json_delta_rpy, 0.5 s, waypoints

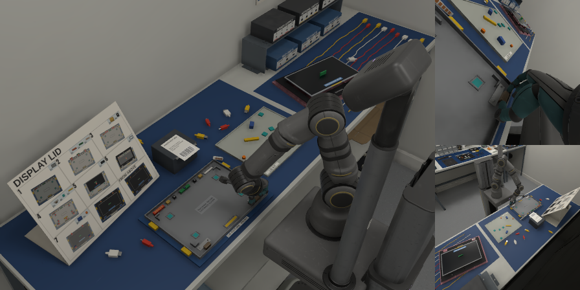R 290 60 18, 0 0 -100, -1 -100 0, 15, tips 14 20 91, 14 58 92, 5 36 62. Base. Camera -251 888 1169, 48 -56 -68, -76 -65 0

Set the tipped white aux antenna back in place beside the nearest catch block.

{"arm": {"position": {"x": 26.3, "y": -4.0, "z": 29.4}, "rotation": {"roll": 0.0, "pitch": -1.4, "yaw": 7.4}, "grip": 0.14, "thumb": {"thumb_x": 0.0, "thumb_y": 2.2, "thumb_z": -0.6}, "index": {"index_x": 0.5, "index_y": -3.4, "index_z": -1.1}, "middle": {"middle_x": 0.0, "middle_y": -0.1, "middle_z": 0.0}}, "base": {"forward": -0.1, "left": 0.0, "turn_left": 0.0}}
